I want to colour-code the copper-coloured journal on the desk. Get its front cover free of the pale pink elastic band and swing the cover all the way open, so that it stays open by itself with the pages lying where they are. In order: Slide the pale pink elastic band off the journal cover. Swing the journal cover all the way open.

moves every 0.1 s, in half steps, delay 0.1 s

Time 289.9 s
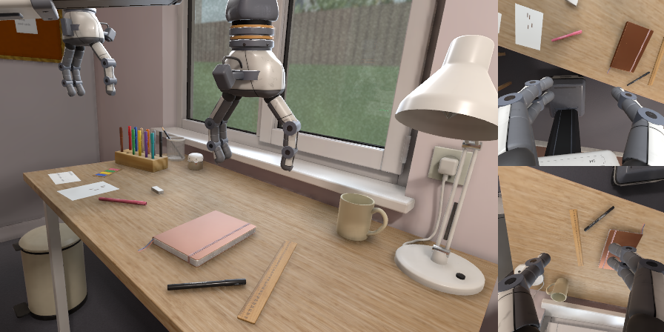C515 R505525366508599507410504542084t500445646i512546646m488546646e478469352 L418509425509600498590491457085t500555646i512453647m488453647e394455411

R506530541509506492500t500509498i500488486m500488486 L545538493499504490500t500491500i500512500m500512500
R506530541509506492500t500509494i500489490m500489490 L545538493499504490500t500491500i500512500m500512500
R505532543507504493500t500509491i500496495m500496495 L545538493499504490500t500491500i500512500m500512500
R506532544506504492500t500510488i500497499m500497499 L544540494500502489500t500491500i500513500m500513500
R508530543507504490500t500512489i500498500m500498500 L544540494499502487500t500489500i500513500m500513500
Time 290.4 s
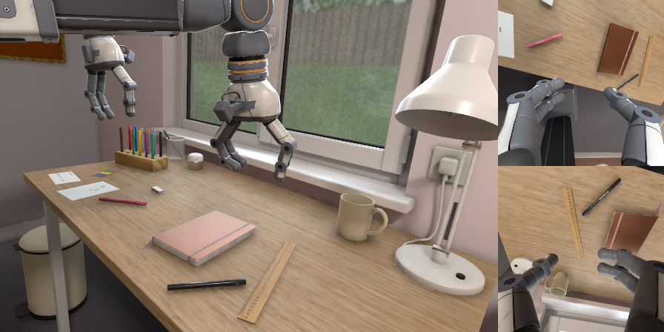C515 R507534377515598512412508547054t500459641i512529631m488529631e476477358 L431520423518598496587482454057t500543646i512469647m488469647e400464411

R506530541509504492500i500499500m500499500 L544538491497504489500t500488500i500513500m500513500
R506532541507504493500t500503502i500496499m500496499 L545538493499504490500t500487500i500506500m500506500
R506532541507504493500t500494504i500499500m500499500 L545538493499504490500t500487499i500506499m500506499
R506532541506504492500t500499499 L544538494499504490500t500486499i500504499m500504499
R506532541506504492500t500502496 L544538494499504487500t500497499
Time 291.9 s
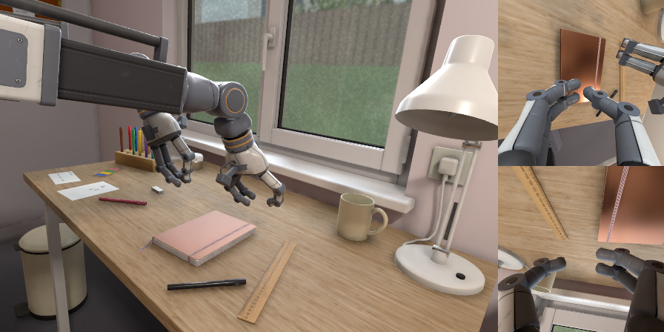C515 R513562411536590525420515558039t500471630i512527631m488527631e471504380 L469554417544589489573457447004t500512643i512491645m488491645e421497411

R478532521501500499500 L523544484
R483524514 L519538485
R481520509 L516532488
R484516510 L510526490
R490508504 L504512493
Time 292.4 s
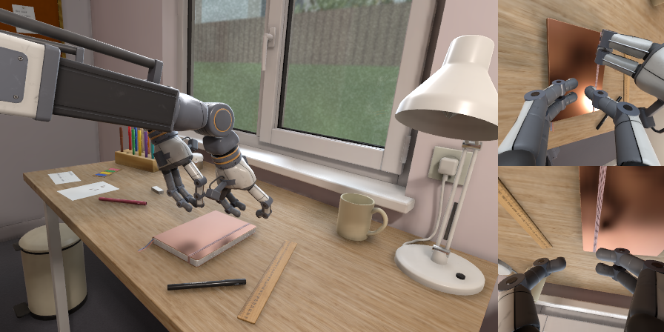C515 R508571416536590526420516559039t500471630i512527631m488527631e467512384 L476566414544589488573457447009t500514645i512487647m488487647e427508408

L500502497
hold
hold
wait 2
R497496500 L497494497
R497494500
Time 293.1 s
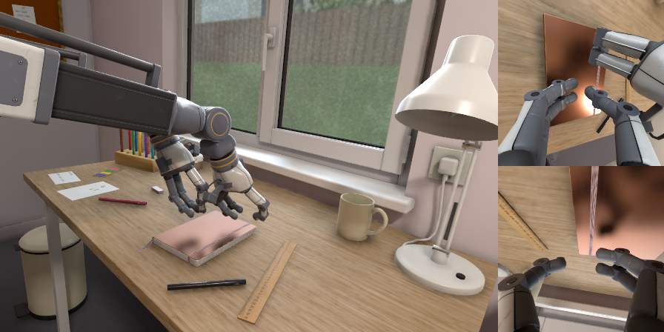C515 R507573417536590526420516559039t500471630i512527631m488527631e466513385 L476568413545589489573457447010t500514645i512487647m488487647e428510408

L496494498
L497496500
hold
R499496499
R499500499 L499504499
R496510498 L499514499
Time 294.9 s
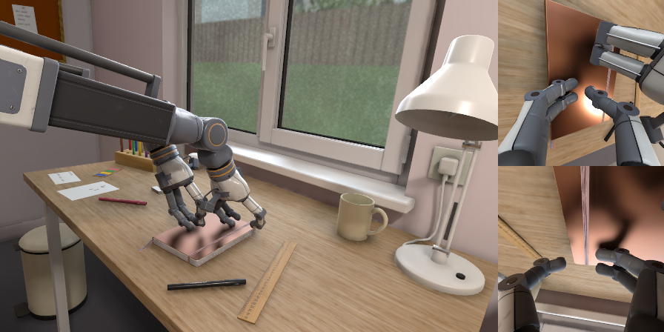C515 R506578417536590525421515559039t500471630i512527630m488527631e465517386 L476577413545588488572456446008t500514645i512487647m488490645e428517408

Ri500502502 L499504499m500496502
Lm500495502
Lm500494502
L500504497m500493503
R504502496 L500512497m500492503
R507502493 L500520497m500491503
R509502492i500502502 L500520497m500490504
R512504492 Li500498501m500488505
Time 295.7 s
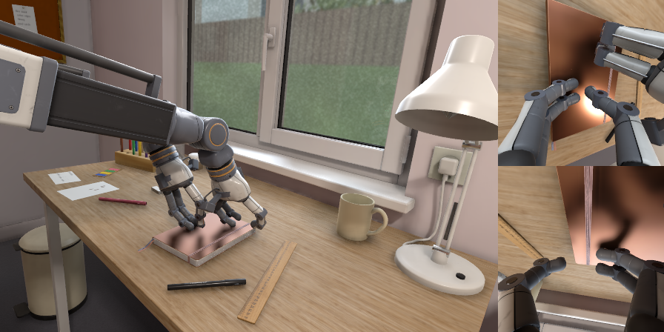C515 R506578417536590525421515559039t500471630i512528631m488527631e466518385 L476578414545588488572456446006t500514645i512489646m488492644e428518409

R513504490 Li500497501m500486506
R513504490 Li500496502m500484507
R512504492 Li500495502m500483507
R512504492i500500502 Lm500481508
R513504490 Li500495502m500480508
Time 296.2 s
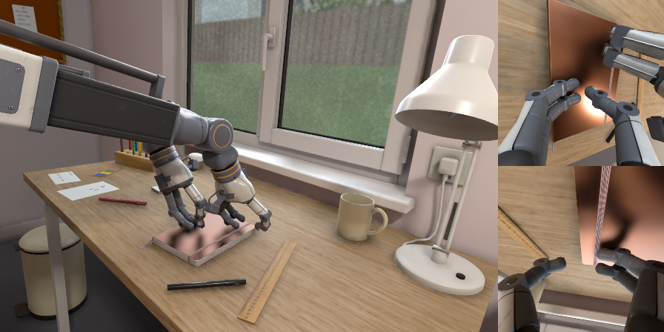C515 R508578415536590526421515559039t500471630i512528631m488527631e468518384 L476578414545589488572456446006t500514645i512489646m488493644e428518409

R513504490 Li500494502m500479508
R512504492 Lm500478507
R512504492 Lm500477507
R513504493499494499500 Lm500476507
R516504496499488499500i500500501 Lm500475507
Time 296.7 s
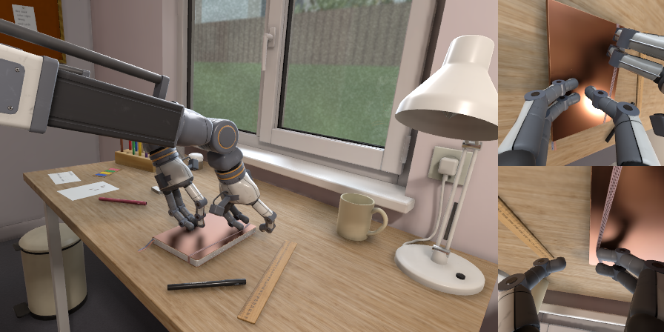C515 R511578413536590526421515559039t500471630i512528631m488527631e470518382 L476577414545589488572456446007t500514645i512488646m488492645e428518409

R517504498500482500500 Li500494501m500474507
R517504500500478500500 Lm500473507
R517504503499474499500 Lm500472507
R518504505500472497500 Li500495502m500471507
R518504507501470499500 Li500496502m500470507
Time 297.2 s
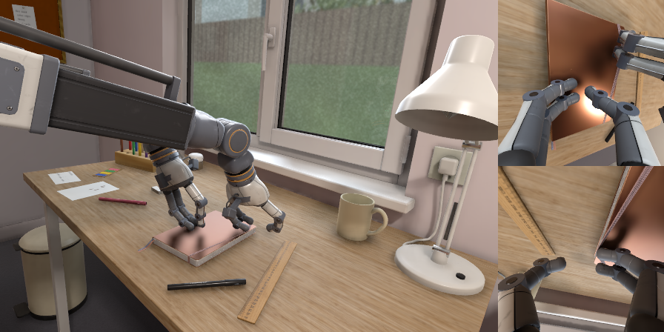C515 R514578413531590531412515545039t500471630i512528631m488527631e476518380 L476577413545588488572456446008t500514645i512486646m488491645e428517409

R520504509500472500500 Lm500469507
R520504509499472499500i500498501
R518502510500472497500 Lm500468507
R518500510500472497500 Li500497502m500467507
R518500510500476497500
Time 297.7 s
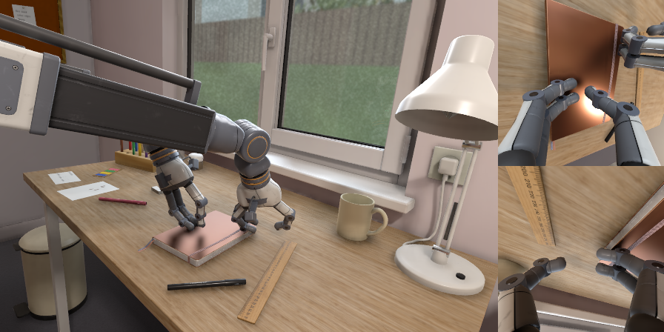C515 R518578416523590538403516521039t500471630i512528631m488527631e484518379 L476577413545588488572456447009t500514645i512486646m488491645e428517409

R515498510500478494500 Lm500466507
R512498510500480494500i500500499 Li500497502
R514500512499482493500 Lm500465507
R515500510500486492500i500501499 Li500498501
R514502512500488492500 Lm500465507
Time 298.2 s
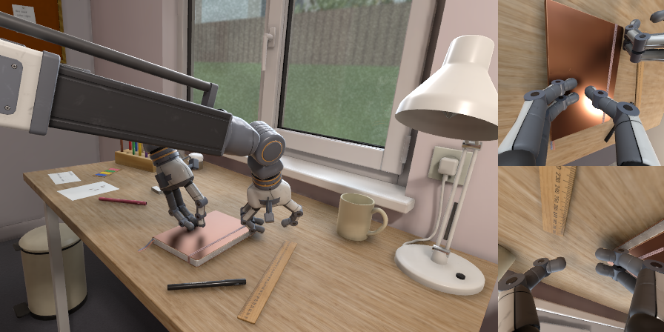C515 R522578418519589542402520501039t500471630i512527631m488527631e490519380 L476577413545588488572456447009t500514645i512486647m488490645e428517409

R512502510500490492500 Lm500464507
hold
R503500503 Lm500463506
hold
Lm500462506
Li500498500
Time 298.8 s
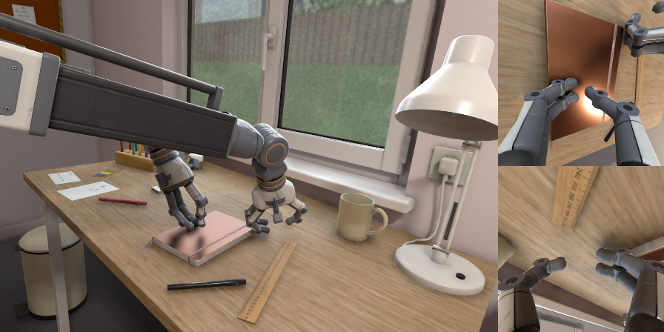C515 R525579420521588544403526495039t500471630i512528630m488527631e492520381 L476577413545588488572456447009t500514645i512486647m488490646e428517409

Lm500462506
R501500501 Li500499500m500461506
R501502501
hold
Lm500460506
Li500501500
Lm500459505
hold
R500488500
R500468500 Lm500459505
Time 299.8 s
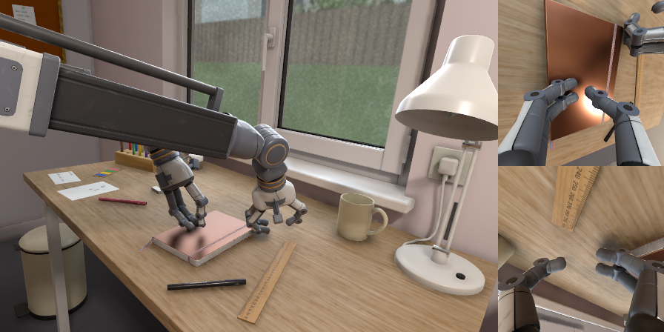C515 R525579420521588544403526495039t500471630i512528630m488527631e492520381 L476577413545588488572456447009t500514645i512486647m488489645e428517409

R493458498500508500500
R483464494501522501500
R473478492501532504500
R472490491503536506500 Lm500459506
R472498491503536506500
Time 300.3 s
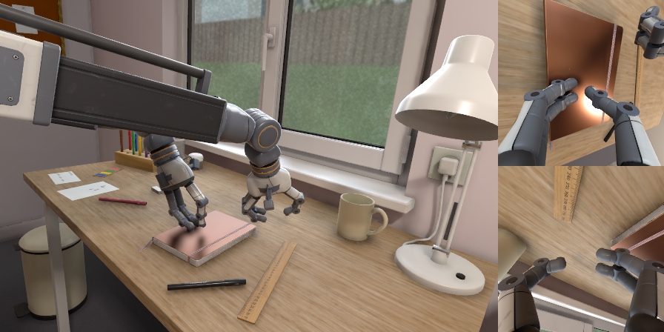C515 R522571419525588541403524508039t500471630i512528630m488527631e486514381 L476577413545588488572456447010t500514645i512486647m488489645e428517408

R472500491500536506500
R472500491500536506500
R472500491501536504500
R469502491501536504500
R468504492503536506500
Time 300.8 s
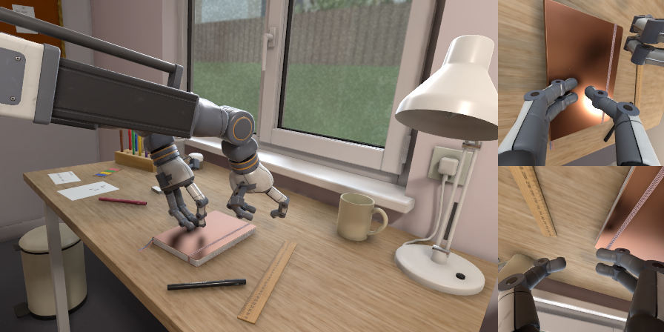C515 R515571416533589533410519540039t500471630i512528630m488527631e475513382 L476577413545588488572456447010t500514645i512486647m488489645e428517408

R466510499501530504500
R464518512500518503500 Lm500460506
R471522516500508503500
R486522508
R497518503
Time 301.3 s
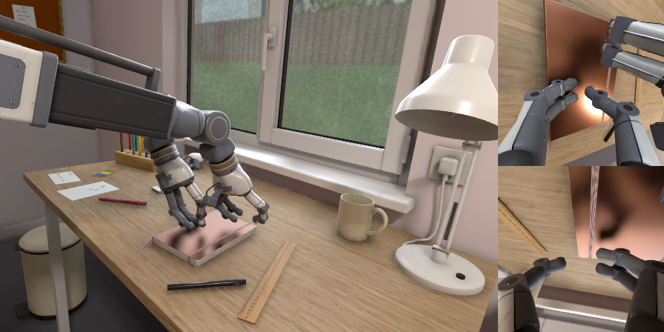C515 R506575417537589526421516559039t500471630i512528630m488527631e466515385 L476577413545588488572456447010t500514645i512486647m488489645e428517408

R500516500
R499512501
hold
R500504500
Ri500501502
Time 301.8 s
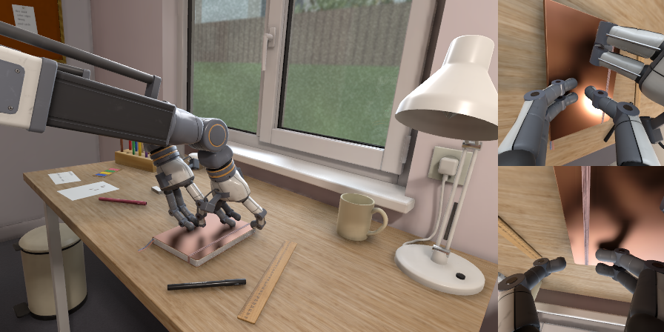C515 R506578417536589526421515559039t500471630i512526629m488527631e466518386 L476577413545588488572456447010t500514645i512486647m488489645e428517408

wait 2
Ri500502503
hold
R503504497
R506504497
R507506496i500502502
R509506495i500502502 Lm500461506
R509506495
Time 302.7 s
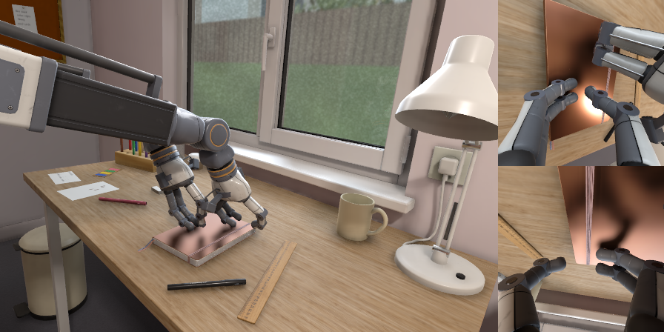C515 R506578417536590526421515559039t500471630i512528630m488527631e466518385 L476577413545588488572456447010t500514645i512486647m488489645e428517408

R509506495
R509506495
R510506493
R510506493
R509506495
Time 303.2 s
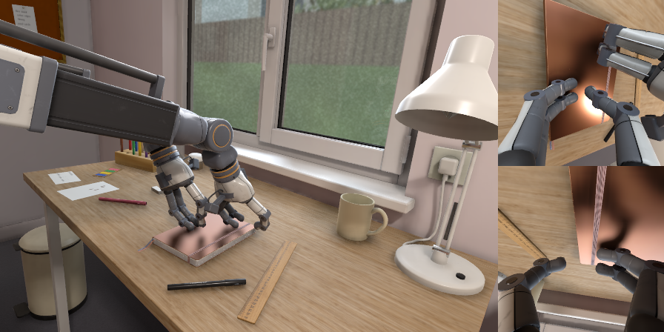C515 R508578416536590526421515559039t500471630i512528630m488527631e468518384 L476577413545588488572456447010t500514645i512486647m488489645e428517408

R509506495
R507506493
R507506493i500500502
R509506495
R509506495
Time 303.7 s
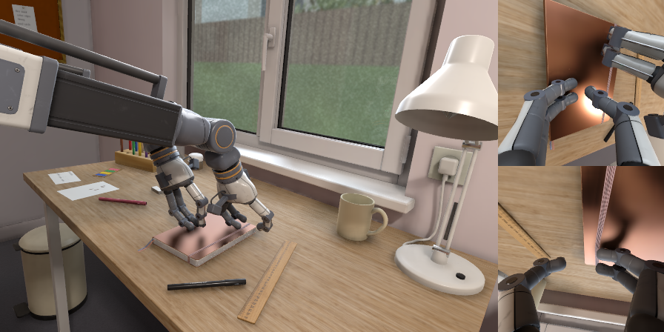C515 R509578414536590526421515559039t500471630i512528630m488527631e469518383 L476577413545588488572456447010t500514645i512486647m488489645e428517408

R509506495
hold
hold
hold
hold
Lm500462506
hold
hold
Ri500500502
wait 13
Lm500463506
hold
hold
hold
hold
hold
R506506497
R507506496
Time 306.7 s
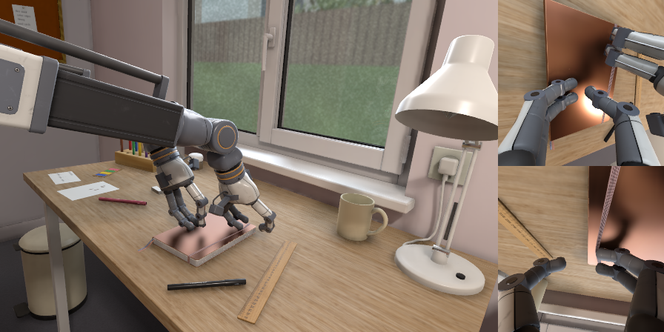C515 R510578414536590526421515559039t500471630i512528630m488527631e470518383 L476577413545588488572456447009t500514645i512486647m488489645e428517408

R509506495
R509506495
R509506495499498499500
R510506496499494499500
R511506497499492499500
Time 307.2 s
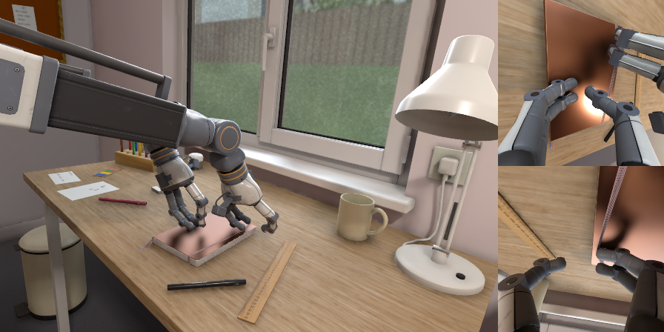C515 R512578413536590527420515558039t500471630i512528631m488527631e472518382 L476577413545588488572456447009t500514645i512486647m488489645e428517408

R513506499499488499500
R511506500499484499500
R513506502499482499500
R514506503500478500500
R518506505501474499500
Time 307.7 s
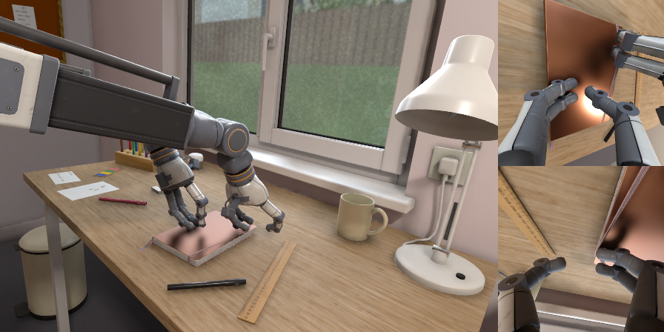C515 R514578413532590530413515547039t500471630i512528631m488527631e475518381 L476577413545588488572456447009t500514645i512486647m488489645e428517408

R520506506500470497500i500500502
R520506509499470499500 Lm500464506
R520506509499472499500i500499502
R518504510500472497500 Lm500464507
R518504510500472497500
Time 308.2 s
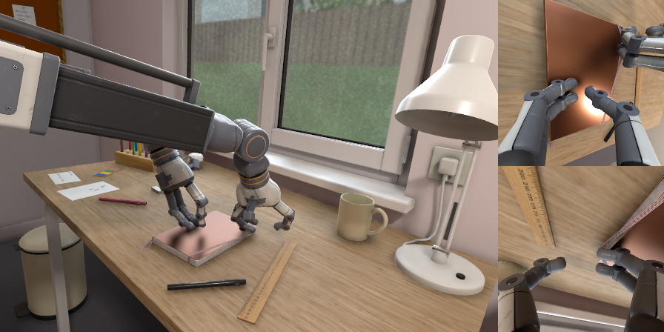C515 R518578415523590538404515524040t500471630i512529632m488527631e483518379 L476577413545588488572456447009t500514645i512486647m488489645e428517408

R518502510500474494500i500498500
R517502512500478494500
R517502512500480494500i500496499
R520502512500482492500
R521502513500486489500i500494498
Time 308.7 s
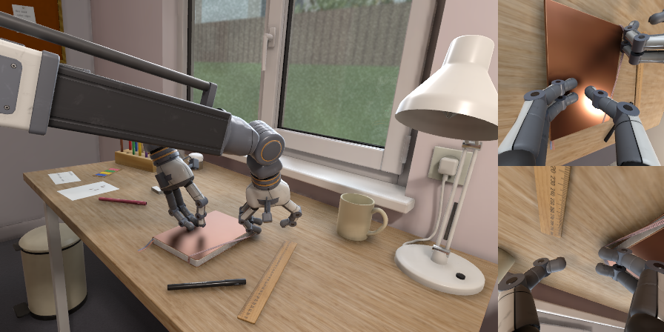C515 R522578418518589542402518503041t500471630i512531632m488527631e490519380 L476577413545588488572456447009t500514645i512486647m488489645e428517409

R517504515500488489500 Lm500463506
R511502512500490492500i500500499
R508500506500494494500
Ri500502500
R500500500
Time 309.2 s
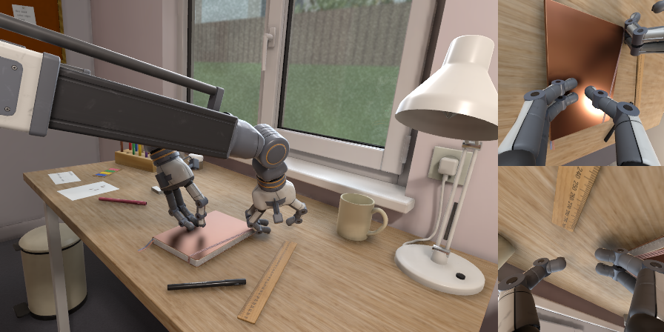C515 R525579420521588543404526494038t500471630i512526631m488527631e492520381 L476577413545588488572456447009t500514645i512486647m488489645e428517409

hold
Lm500462506
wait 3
R500480497500502500500
R499462490500504500500
R485464473501516501500
R470478454504528504500
